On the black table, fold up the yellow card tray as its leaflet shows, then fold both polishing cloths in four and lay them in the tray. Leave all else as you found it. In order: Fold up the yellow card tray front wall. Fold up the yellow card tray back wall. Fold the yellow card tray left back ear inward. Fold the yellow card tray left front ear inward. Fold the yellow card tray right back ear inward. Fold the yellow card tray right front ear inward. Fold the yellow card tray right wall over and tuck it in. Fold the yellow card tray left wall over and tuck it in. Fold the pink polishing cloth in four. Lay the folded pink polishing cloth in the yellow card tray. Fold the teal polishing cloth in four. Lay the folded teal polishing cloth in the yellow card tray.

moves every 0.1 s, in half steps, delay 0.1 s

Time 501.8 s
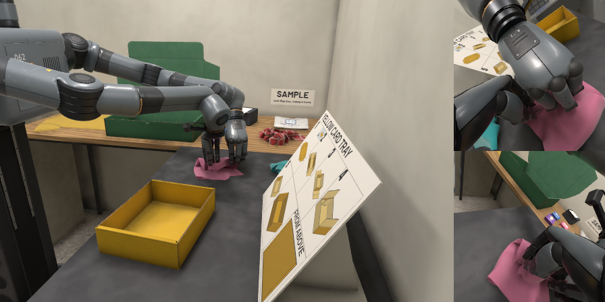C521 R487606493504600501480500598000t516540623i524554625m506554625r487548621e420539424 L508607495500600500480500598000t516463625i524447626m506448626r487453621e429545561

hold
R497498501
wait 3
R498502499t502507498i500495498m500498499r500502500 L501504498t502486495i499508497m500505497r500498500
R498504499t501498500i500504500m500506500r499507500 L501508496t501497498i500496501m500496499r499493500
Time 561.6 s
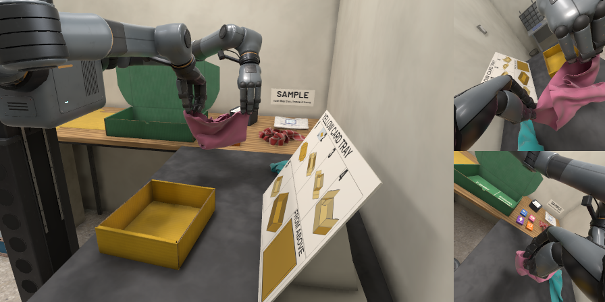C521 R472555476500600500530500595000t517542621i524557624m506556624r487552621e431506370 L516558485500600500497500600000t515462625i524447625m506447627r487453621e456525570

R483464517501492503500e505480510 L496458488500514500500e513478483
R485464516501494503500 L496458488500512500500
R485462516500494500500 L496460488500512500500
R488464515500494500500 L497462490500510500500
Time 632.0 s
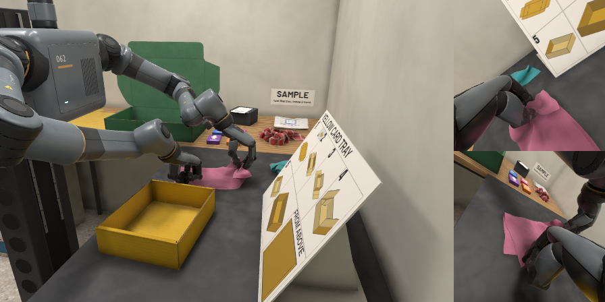C521 R471612461503600504565495576000t524544580i524547624m506544575r487540567e417540362 L514603475499600500400499506000t517460622i524442624m506445625r487448621e451555560

R494504500 L487490501
R491504501 L487492500
R489502502 L485492499
R487502501 L485492501
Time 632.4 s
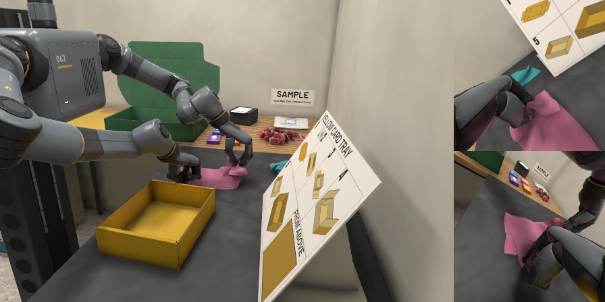C521 R470612461503600504565495576000t524544581i523547624m506544575r487540567e417541361 L511601475499600500400499506000t517460622i524442624m506445625r487448621e451555561

R486502503i500499500 L485492501
R486502503 L487494501501500498500
R486504503 L487494501
R486504503 L486494503
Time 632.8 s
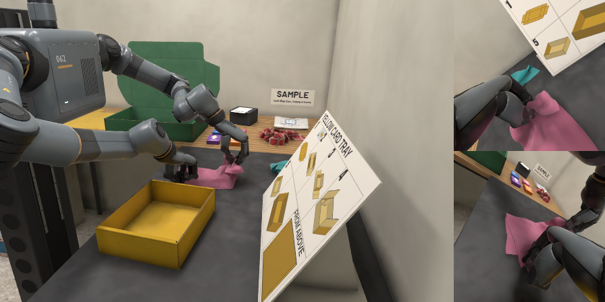C521 R467612461503600504565495576000t524544581i523547624m506544575r487540567e415542361 L508600476500600500400500506000t517460622i524442624m506445625r487448621e450555563

R486502503i500499500 L486494503
R484502503 L487494501
R486504503 L487496500
R488504504i500499500 L487496500
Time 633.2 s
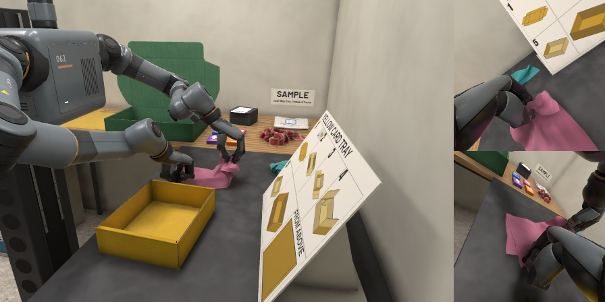C521 R464612462503600504565495576000t524544581i523547624m506544575r487540567e414543361 L505599476500600500400500506000t517460622i524442624m506445625r487448621e449555564

R489502502 L489496502
R489502502 L490496503
R491504501 L491498501
hold
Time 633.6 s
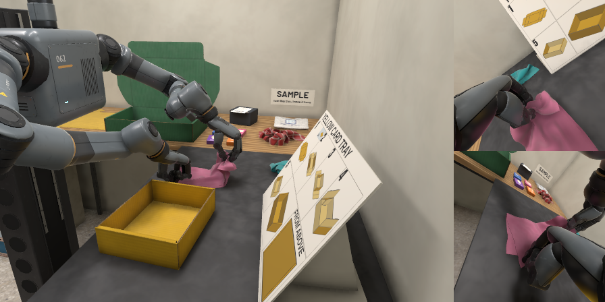C521 R463612462503600504565495576000t524544581i523546623m506544575r487540567e413543360 L502598476500600500400500506000t517460622i524442624m506445625r487448621e449555565

L498500499
hold
hold
R497498501499500502500
R496492500
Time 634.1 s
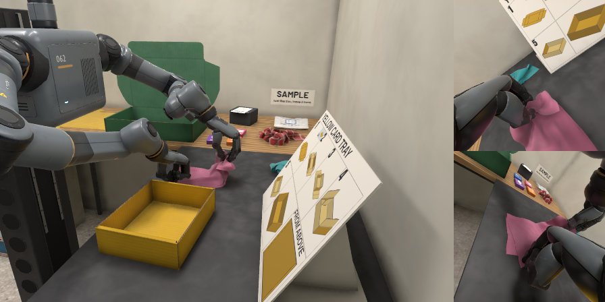C521 R462612462503600504565495576000t524544581i523546623m506544575r487540567e414543360 L502598476500600501400499506000t517460622i524442624m506445625r487448621e449556565

R496484500497500501500
R496476500497500503500
R496474500497500503500
R496474500497500503500
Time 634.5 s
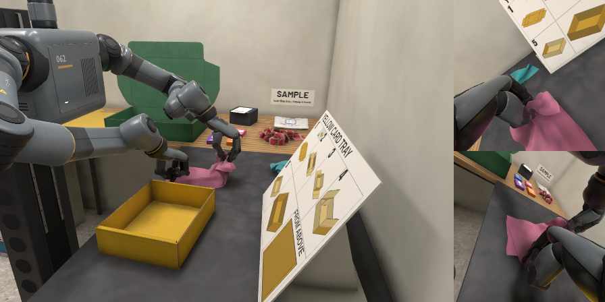C521 R461608462501600502565497576000t524544580i523546623m506544575r487540567e415540360 L502598476500600501400499506000t517460622i524442624m506445625r487448621e449555564

R496478500497500503500
R496482500
R497488501
R498494499
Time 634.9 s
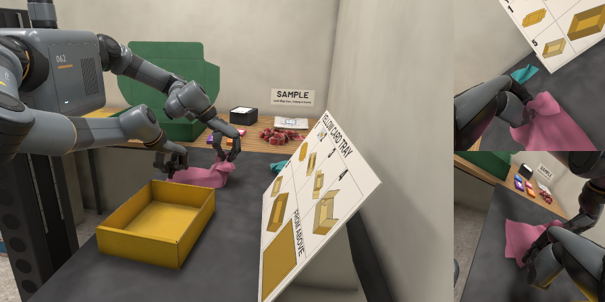C521 R460604462500600501565500576000t524544580i523546623m506544575r487540567e416537360 L502598476499600501400499506000t517460622i524442624m506445625r487448621e449555564

R500498500
hold
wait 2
Rt500501502i500503501
Rt499499515i501517504m500501511r500499505
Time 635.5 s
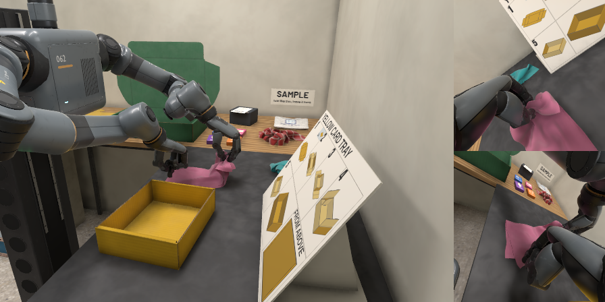C521 R460604462500600501565500576000t524544581i523547624m506544575r487540567e416537360 L502598476499600501400499506000t517460622i524442624m506445625r487448621e449556564

Rt496482536i503537505m500511531r500501524
Rt494454539i504547501m500540545r499527549
Rt495449524i504540496m500559535r496554548
Rt497462506i502524495m500550516r495562526
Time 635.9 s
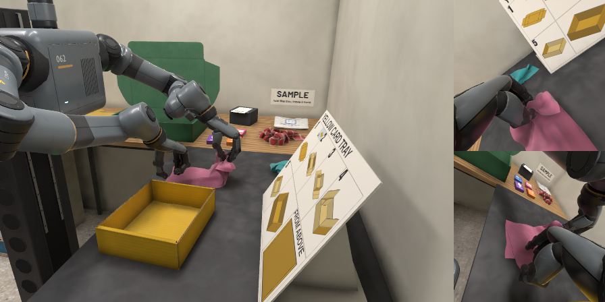C521 R460604462500600501565500576065t518506624i528595627m506580623r486565617e416537360 L502598476499600501400499506000t517460622i524442624m506445625r487448621e449556564

Rt499482498m500522501
Rt499493498m500509499r498518497
Rt500497499
Rr500503499
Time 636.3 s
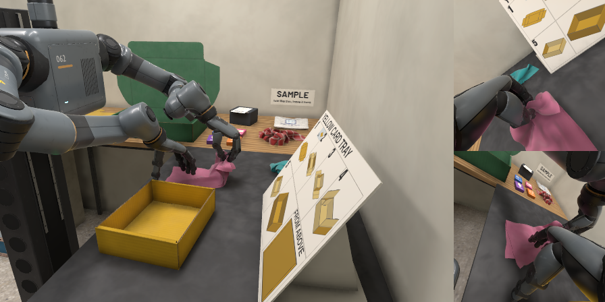C521 R460604463500600501565500576096t517488622i529606623m506606624r482606621e416537360 L502598476499600501400499506000t517460622i524442624m506445625r487448621e449555564

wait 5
Rt500505501i500499500m500499500r500498500
Rt500513502i499494501m500493500r501493500
Rt500518501i499489501m500488500r501488500
Rt500515501i499486501m500488500r501488500
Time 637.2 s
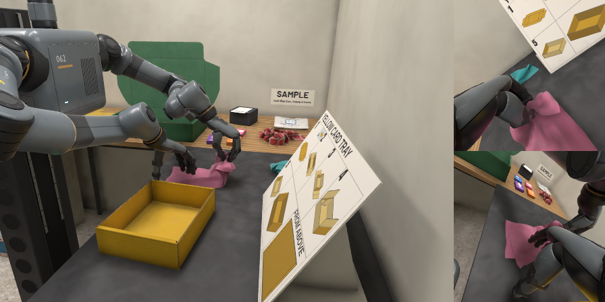C521 R460604462500600501565500576084t517499624i528599625m506600624r483600621e416537360 L502598476499600501400499506000t517460622i524442624m506445625r487448621e449556564

Rt500512500i499488500m500488500r501488500
R500502500t500512500i499488500m500488500r501488500
Rt500514500i499489500m500488500r501488500
R498502499t500512500i499488500m500488500r501488500
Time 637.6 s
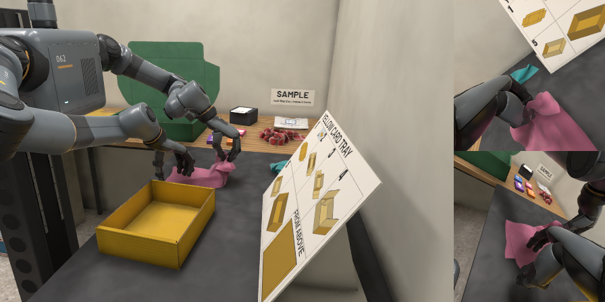C521 R460604462500600501565500576052t517515624i527583625m506584624r484584621e416537360 L502598476499600501400499506000t517460622i524442624m506445625r487448621e449556564

R498502499t500508500i499488500m500488500r501488500
R498504499501500498500t500501500i500495500m500489500r501494500
R501504498t500501500i500495500m500495500r500495500
R501504498i500498500m500501500r500497500
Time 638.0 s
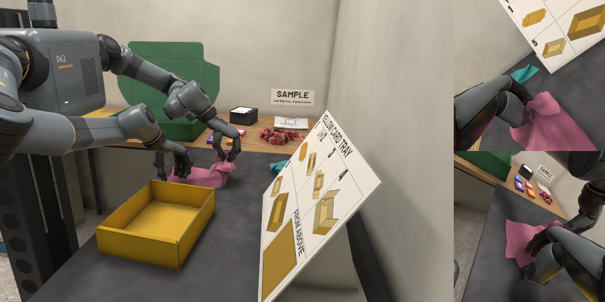C521 R460605462501600501565499576034t517522624i526573625m506571625r485573621e415538360 L502598476499600501400499506000t517460622i524442624m506445625r487448621e449556564

R500504500t500505499i500495499m500500499e500496496
R498504499503500499500t500501500i500499500m500499500e498498499
R500506500t500504499i500497500m500497500
R499508497503500499500t500499500i500501500m500499500
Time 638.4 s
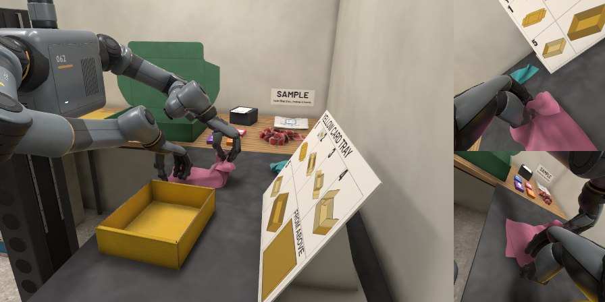C521 R460606462501600502565498576029t517525623i526569625m506571624r485571621e415538359 L502598476499600501400499506000t517460622i524442624m506445625r487448621e449556564

R499508497i500501500m500499500
R499508497503500497500
R498508499
R499508497503500497500
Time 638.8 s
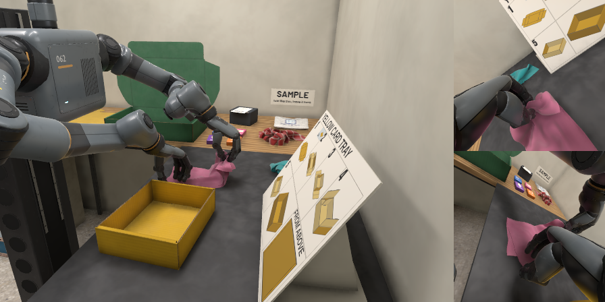C521 R460607462503600504565495576030t517524623i526570625m506570624r485571621e413540359 L502598476499600501400499506000t517460622i524442624m506445625r487448621e449556564

R501510498
R501512498503500497500
R499510497
R499510497503500499500
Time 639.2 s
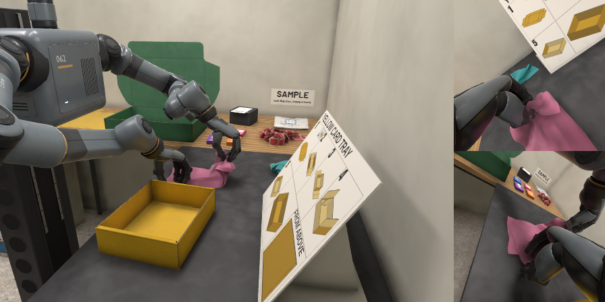C521 R460609461505600506565493575030t517524623i526570625m506570624r485571621e411542358 L502598476499600501400499506000t517460622i524442624m506445625r487448621e449556564

R499510497503500497500
R499508497
R499506497501500498500
R500504500
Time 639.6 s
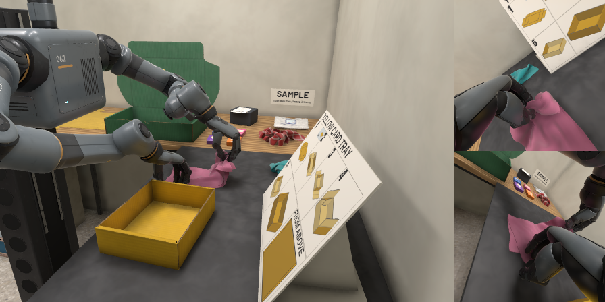C521 R460611461506600507565490575030t517524623i526570625m506570624r485571621e409543358 L502598476500600501400499506000t517460622i524442624m506445625r487448621e449556564

R500504500
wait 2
R501504503t500504500i500495500m500496500r500495500
R503504503
R505504504i500495500m500495500r500495500
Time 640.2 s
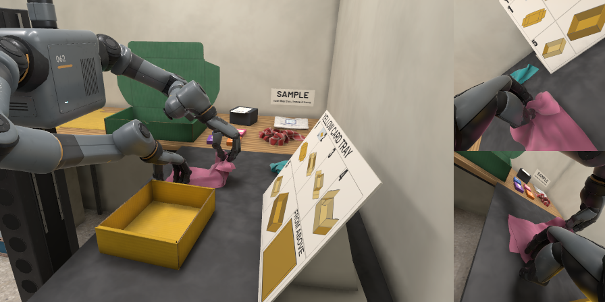C521 R460611461506600507565490575026t517524623i525566625m506567624r486567621e409543358 L502598476500600501400500506000t517460622i524442624m506445625r487448621e449556564

R507504505t500504500i500495500m500495500r500495500
R506502507t500504500i500495500m500495500r500495500
R504502506t500505500i500495500m500495500r500495500
R504502506t500505500i500495500m500495500r500495500
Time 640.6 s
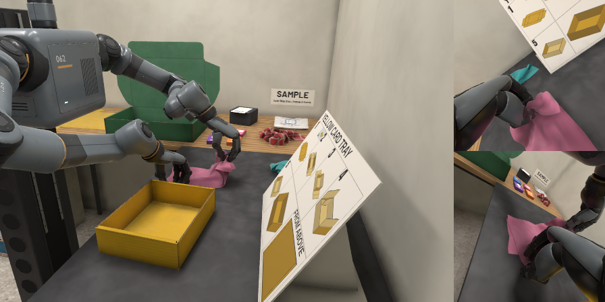C521 R461611462506600507565491575017t517528624i525561625m506561624r486561621e411544359 L502598476500600501400499506000t517460622i524442624m506445625r487448621e449556564

R504502506t500505500i499495500m500495500r500495500
R504502506t500505500i499494500m500495500r500495500
R505502504t500506500i499494500m500495500r500495500
Rt500506500i499494500m500495500r500495500
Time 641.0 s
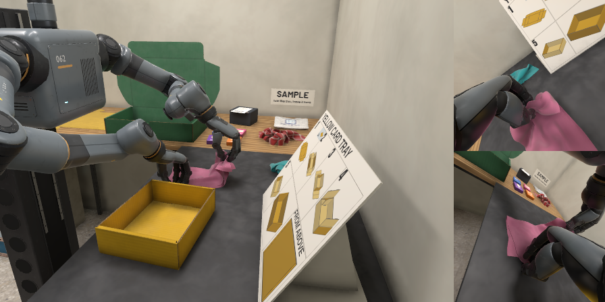C521 R462611463506600507565490575005t517533624i524554625m506555625r487555621e412544360 L502598476500600501400500506000t517460622i524442624m506445625r487448621e449556564

R502502501t500506500i499494499m500495500r500495500
Rt500506500i500495499m500495500r500494500
Rt500507500m500495500
Rt500508499
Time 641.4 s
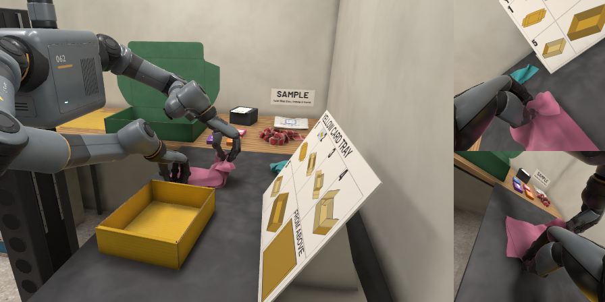C521 R462611463506600508565490575000t516536625i524550625m506549625r487549621e412544360 L502598476500600501400500506000t517460622i524442624m506445625r487448621e449556564

R502502501t501510499
Rt501510497i500495498m500498499
Rt502515495i499492497m500497498
Rt502518493i499490496m500496497
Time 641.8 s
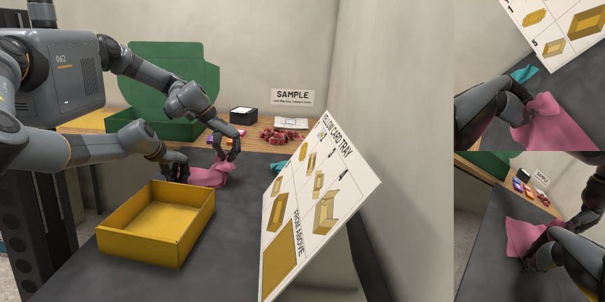C521 R462611464506600507565490575000t515540625i524549624m506547625r487548621e412544360 L502598476500600501400499506000t517460622i524442624m506445625r487448621e449556564

Rm500496498
Rt503514495
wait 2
R499496502
R499492502
R501490503499500502500
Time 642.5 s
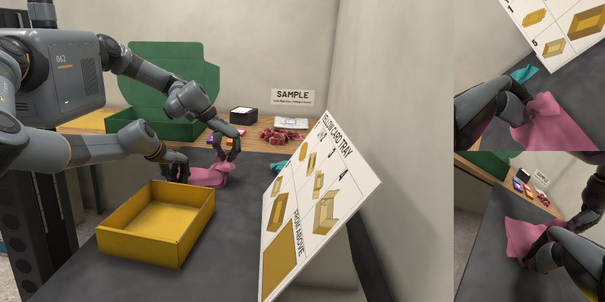C521 R462611464506600507565490575000t514541624i523546623m506548625r487548621e412544360 L502598476499600501400499506000t517460622i524442624m506445625r487448621e449556564

R500488504497500503500
R500484506
R498484506497500503500
R500484504
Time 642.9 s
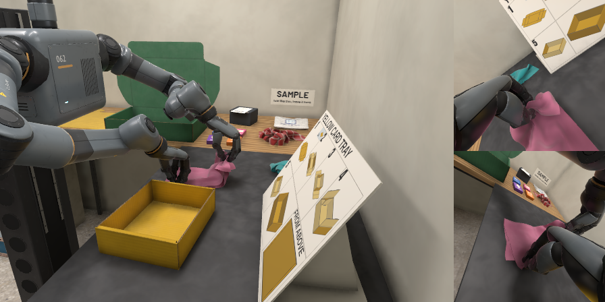C521 R462608465505600506565493575000t514541624i523546623m506548625r487548621e414542360 L502598476499600501400499506000t517460622i524442624m506445625r487448621e449556564

R500488504497500501500
R500490504497500501500t502502499i500503501m500503499r500504500
R499492504i500505501
hold
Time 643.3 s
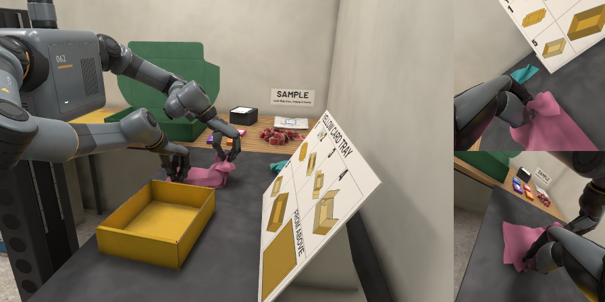C521 R462606465503600504565495576000t514540624i524548624m506549624r487549621e416541361 L502598476500600501400499506000t517460622i524442624m506445625r487448621e449556564

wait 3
Rm500499500
hold
hold
Rt501503499i500504501
Rt501502499
hold
Rt502503499
R500500500
hold
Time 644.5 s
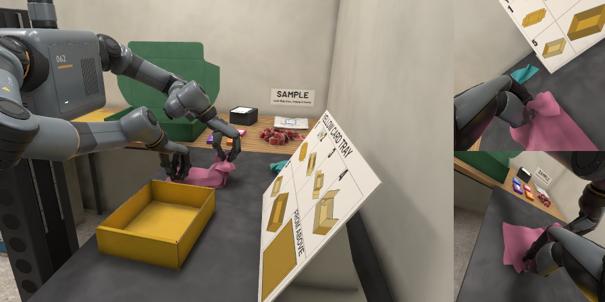C521 R462605465503600504565495576000t514540623i524549624m506551624r487551621e416541361 L502598476499600501400499506000t517460622i524442624m506445625r487448621e449556564

Rt501503499
hold
hold
hold
hold
hold
hold
Ri500505501
Ri500505501
Ri500505501
Rt501503499i500505501
Ri500505501
Ri500504501
Ri500504500
Ri500504500
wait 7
Ri500505501 L502492501
Ri500505501 L502486501e506488502
Ri500505501 L503482499
Ri500504501 L503482499
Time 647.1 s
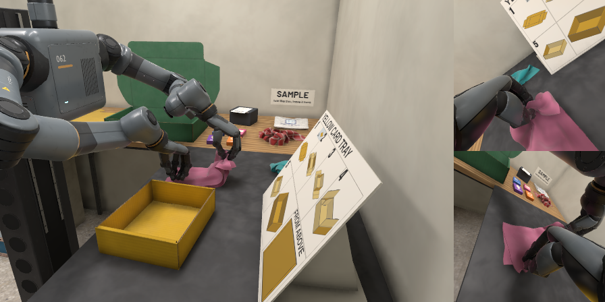C521 R462605465503600504565495576000t514540623i524549624m506551624r487552621e416541361 L502595476500600501400499506000t517460622i524442624m506445625r487448621e449554565

Ri500504500 L502482501
Ri500504500 L500484500
Ri500504500 L498484499
L496484499
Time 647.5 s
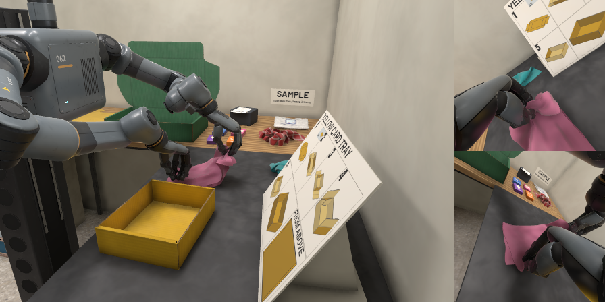C521 R462605465503600504565495576000t514540623i524549624m506551624r487551621e416541361 L503592476499600500400499506000t517460622i524442624m506445625r487448621e450553565

L493484502
L490484503
L487488501
L487492501
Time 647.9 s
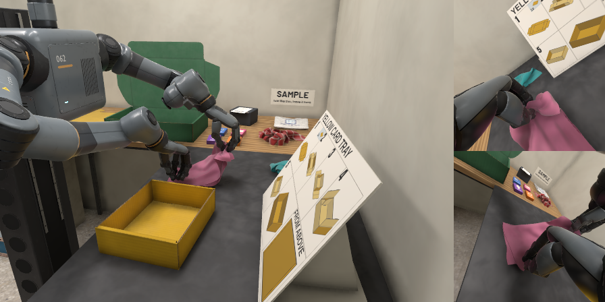C521 R462605465503600504565495576000t514540623i524549624m506551624r487551621e416541361 L501589476500600500400500506000t517460622i524442624m506445625r487448621e450552565

L487498501
Ri500505501 L487500501
Ri500505501 L487502501
Ri500505501 L487502501
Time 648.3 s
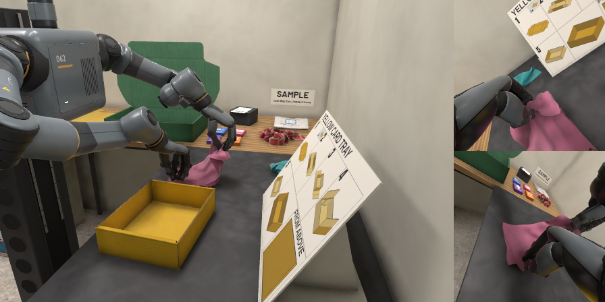C521 R462605465503600504565495576000t514540623i524549624m506551624r487551621e416541361 L498589477500600500400500506000t517460622i524442624m506445625r487448621e449553566

Ri500504500 L487502501
Ri500504500 L487502501
Ri500504500 L489504502
Ri500504500 L489506500
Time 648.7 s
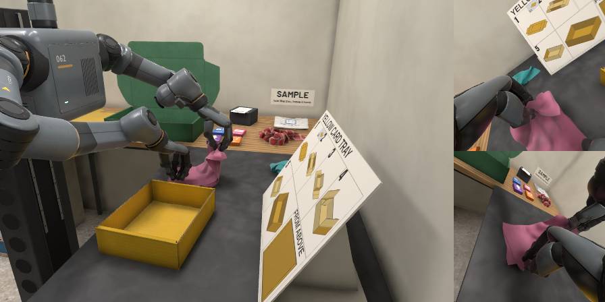C521 R462605465503600504565495576000t514540623i524549624m506551624r487551621e416541361 L495589477500600500400500506000t517460622i524442624m506445625r487448621e448553567

Ri500504500
Ri500504500
Ri500504500
Ri500504500
Ri500504500
Ri500504500
Ri500504500
Ri500504500
Ri500504500
Ri500504500
Ri500504500 L499500502
Ri500504500
Ri500504500
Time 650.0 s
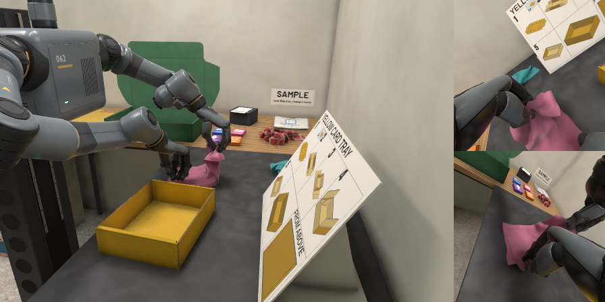C521 R462605465503600504565495576000t514540623i524549624m506551624r487552621e416541361 L494590477499600500400499506000t517460622i524442624m506445625r487448621e448554567

Ri500504500
Ri500504500
Ri500504500
Ri500504500
Ri500504500
R500486494499494502500t500500499i501507501m500501500r500502500 L505500498
R497460484497482503500t500491500i501515502m500510501r499508500 L516502497
R498442478497472503500t500481500i502523501m500516501r498518500 L525506497
R499442474497468503500t501480500m500517500r499515500 L529508498
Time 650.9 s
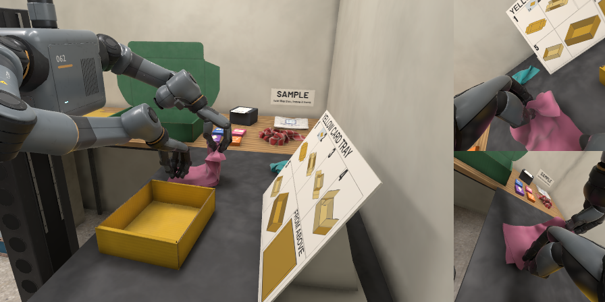C521 R461600463502600503558497581005t514535623i524558626m506557625r487557621e416531359 L497590477499600501400499506000t517460622i524442624m506445625r487448621e449554566

R500448472495468502500t501487500i501515499r499508500 L529510498e508494495
R503458469497468503500t501495500i501505499m500507499r499506500e497410497 L529510498
R504464467499466504500t501500500m500503500e494420500 L529510498
R506468466499466502500 L527512497
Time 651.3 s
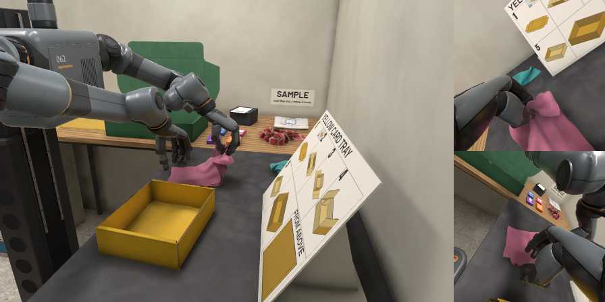C521 R461590457500600500537500593037t515519623i526574625m506571624r485571621e415513358 L503592476499600501400499506000t517460622i524442624m506445625r487448621e450552564

R504472465500466500500i500499500 L525514497
R507474464500466500500 L524512498
R507478464499466502500 L524514498
R507482464499466502500t501501501 L522516498
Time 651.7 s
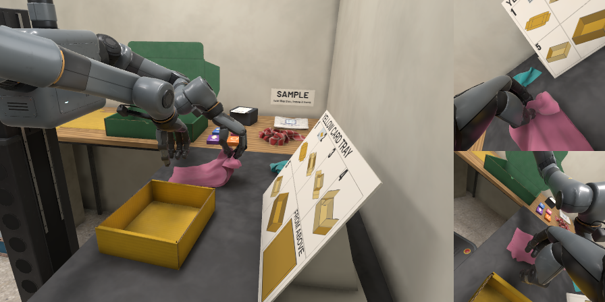C521 R462585449500600500513500599036t516520623i526573625m506572625r485573621e413507357 L508595476499600501400499506000t517460622i524442624m506445625r487448621e451553562

R505484463499466502500i500499500 L522516498
R505488463499468502500 L520518497
R507490464500470500500 L520518499
R506492466500470500500 L518518498
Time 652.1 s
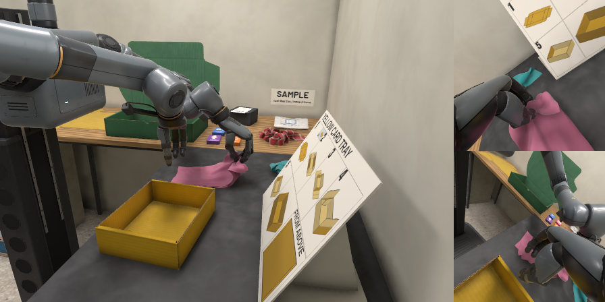C521 R464582442500600500488500599035t517521624i526572625m506572625r485573621e412508356 L513599475499600501400499506000t517460622i524442624m506445625r487448621e452554560

R506492466499470502500e511500506 L518518498
R508494469499472502500 L515520499
R509494471500474500500 L515520499
R507496471500476500500 L513518499
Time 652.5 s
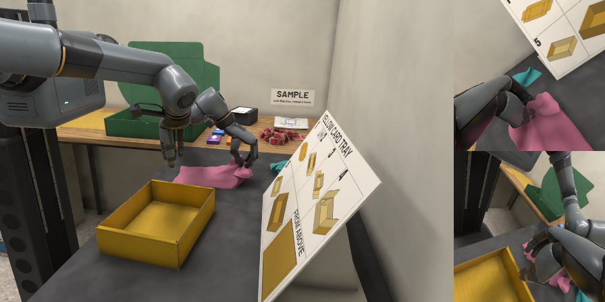C521 R465580435500600501467499594035t517521624i526572625m506572625r485573621e413508357 L516603475499600501400499506000t517460622i524442624m506445625r487448621e452555559

R508498473497478501500 L511516498499500497500
R507500475497480501500 L509516499
R504500482500484500500 L508512501
hold
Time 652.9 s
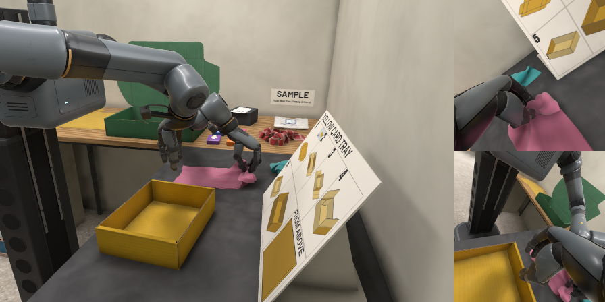C521 R467580429500600500453500588035t517521624i526572625m506572625r485573621e415509358 L519607475500600500400500506000t517460622i524442624m506445625r487448621e452557557

L500500500
R500498500
hold
hold
